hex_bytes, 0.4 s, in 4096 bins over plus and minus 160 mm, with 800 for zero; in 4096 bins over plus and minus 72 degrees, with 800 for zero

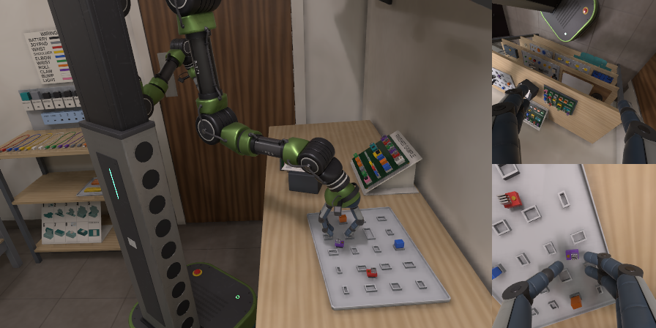R 199 618 787, -4 100 2, -96 -4 29, 30, tips 0 -24 145, 12 23 146, -12 23 146. L -221 408 1569, 36 88 -31, -6 35 93, 126, tips 0 75 145, 12 -74 147, -12 -74 147. Base. Camera 679, -4 44 90, 99 10 0

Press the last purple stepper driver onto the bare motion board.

7FC7FF86E7FE80080FC41800800800800800800800800800800800800800800800000800800800800800800800800800800800800
